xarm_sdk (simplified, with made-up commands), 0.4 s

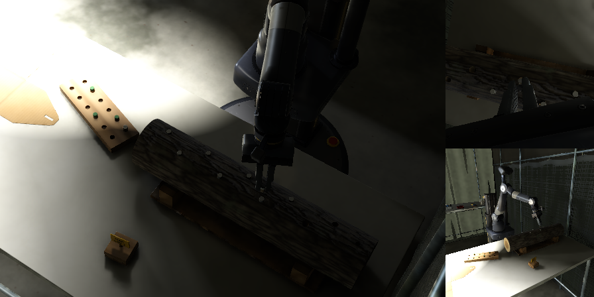R 571 234 207, 30 17 -94, 49 -87 0, 11. Base. Camera 1346 561 1519, -50 -28 -82, -55 84 5
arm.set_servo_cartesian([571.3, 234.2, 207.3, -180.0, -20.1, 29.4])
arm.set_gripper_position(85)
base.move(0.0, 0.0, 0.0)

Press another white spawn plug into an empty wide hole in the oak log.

arm.set_servo_cartesian([572.0, 327.9, 198.7, -179.9, -20.4, 34.6])
arm.set_gripper_position(0)
